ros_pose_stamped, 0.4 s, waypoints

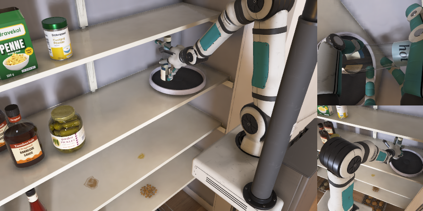R 645 -143 506, 88 -21 -42, -17 -98 11, 45, tips 0 -32 146, 89 -29 145, 17 23 145, -18 25 146, -95 -31 143. Camera -237 720 1081, 61 -55 -57, -67 -74 0
pose: {position: {x: 0.6451, y: -0.1429, z: 0.5065}, orientation: {x: 0.842, y: -0.044, z: 0.530, w: 0.096}}
gripper: {position: 0.0445}
thumb: {thumb_x: 0.0000, thumb_y: -0.0320, thumb_z: 0.1456}
index: {index_x: 0.0889, index_y: -0.0286, index_z: 0.1449}
middle: {middle_x: 0.0167, middle_y: 0.0229, middle_z: 0.1452}
ring: {ring_x: -0.0180, ring_y: 0.0246, ring_z: 0.1458}
little: {little_x: -0.0954, little_y: -0.0307, little_z: 0.1430}

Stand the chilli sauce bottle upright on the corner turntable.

pose: {position: {x: 0.6641, y: -0.2260, z: 0.4949}, orientation: {x: 0.837, y: -0.096, z: 0.523, w: 0.130}}
gripper: {position: 0.0300}
thumb: {thumb_x: 0.0000, thumb_y: 0.0003, thumb_z: 0.1257}
index: {index_x: 0.0894, index_y: -0.0291, index_z: 0.1449}
middle: {middle_x: 0.0097, middle_y: -0.0012, middle_z: 0.1342}
ring: {ring_x: -0.0071, ring_y: -0.0023, ring_z: 0.1308}
little: {little_x: -0.0999, little_y: -0.0321, little_z: 0.1397}
